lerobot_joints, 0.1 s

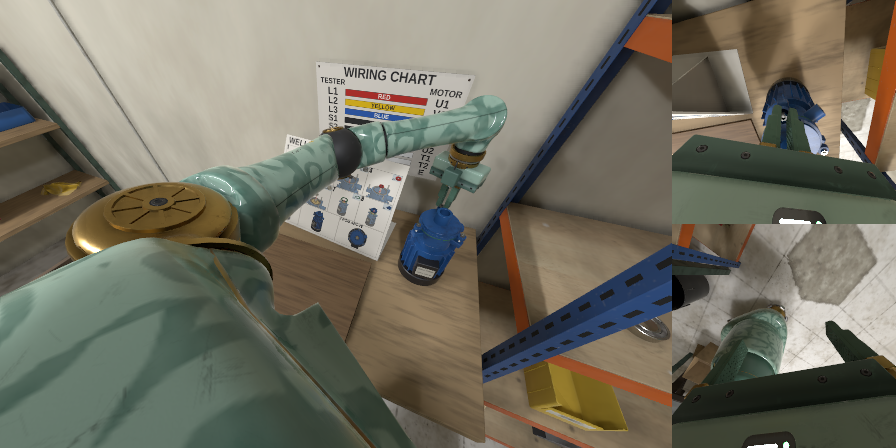R joints -10 43 -19 127 69 -114 81, 258 -288 -13, 0 -1 -100, -12 -99 1, 110. L joints 82 32 -66 65 116 -124 80, 592 271 215, -1 0 -100, 14 -99 0, 9. Torso joints 361. Base. Head 55 46. Camera 104 66 598, 40 57 -72, 82 -57 0
{"right_j1.pos": -10.2, "right_j2.pos": 43.1, "right_j3.pos": -19.0, "right_j4.pos": 127.1, "right_j5.pos": 69.1, "right_j6.pos": -113.5, "right_j7.pos": 81.2, "right_grip.pos": 100, "left_j1.pos": 82.1, "left_j2.pos": 32.2, "left_j3.pos": -66.4, "left_j4.pos": 64.9, "left_j5.pos": 115.8, "left_j6.pos": -123.7, "left_j7.pos": 80.3, "left_grip.pos": 8, "t1.pos": 360.7, "forward.pos": 0.0, "left.pos": 0.0, "turn_left.pos": 0.0, "pan.pos": 55.0, "tilt.pos": 46.0}

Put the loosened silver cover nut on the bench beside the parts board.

{"right_j1.pos": -10.2, "right_j2.pos": 43.1, "right_j3.pos": -19.0, "right_j4.pos": 127.0, "right_j5.pos": 69.1, "right_j6.pos": -113.5, "right_j7.pos": 81.2, "right_grip.pos": 100, "left_j1.pos": 84.2, "left_j2.pos": 33.1, "left_j3.pos": -70.7, "left_j4.pos": 65.1, "left_j5.pos": 117.0, "left_j6.pos": -120.4, "left_j7.pos": 105.2, "left_grip.pos": 0, "t1.pos": 360.7, "forward.pos": 0.0, "left.pos": 0.1, "turn_left.pos": 0.0, "pan.pos": 55.0, "tilt.pos": 46.0}
